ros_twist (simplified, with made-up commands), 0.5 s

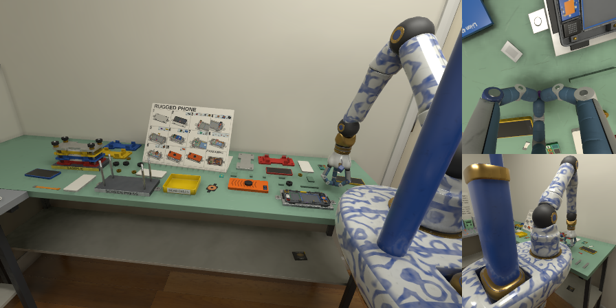R 422 74 27, 0 0 -100, 74 67 0, 6, tips 0 -11 133, 10 5 132, -9 5 133. Base. Camera -434 471 504, 92 4 -40, 7 -100 5

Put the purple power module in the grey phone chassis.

twist: {linear: {x: -0.120, y: 0.134, z: 0.060}, angular: {x: 0.01, y: 0.00, z: 1.41}}
gripper: {position: 0.000}
thumb: {thumb_x: 0.000, thumb_y: 0.000, thumb_z: 0.000}
index: {index_x: 0.000, index_y: 0.000, index_z: 0.000}
middle: {middle_x: 0.000, middle_y: 0.000, middle_z: 0.000}
cmd_vel: {linear: {x: 0.000, y: 0.000}, angular: {z: 0.000}}
